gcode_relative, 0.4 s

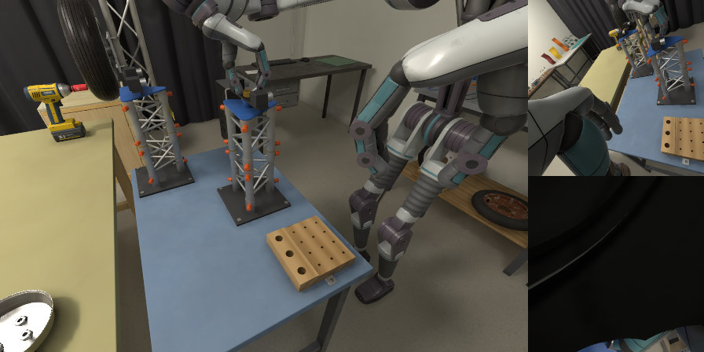R 604 -95 1090, -4 3 -100, -90 44 5, 21, tips 21 37 154, 34 78 155, 9 78 155. L 562 380 1133, 0 0 -100, -70 71 0, 48, tips 21 -24 153, 34 -92 155, 10 -93 155. Base. Camera 797 528 1283, -29 -75 -60, -93 36 -1

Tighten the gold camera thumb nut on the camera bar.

T1 G91 G1 X-0.9 Y-0.2 Z-1.4 A0.0 B0.0 C-3.2 S4.4
T1 M100 (thumb) 1.0 9.4 -2.7
T1 M100 (index) -0.8 -3.8 -0.7
T1 M100 (middle) 0.1 -3.7 -1.4
T2 G91 G1 X0.0 Y0.0 Z0.0 A0.0 B0.0 C0.0 S48.8
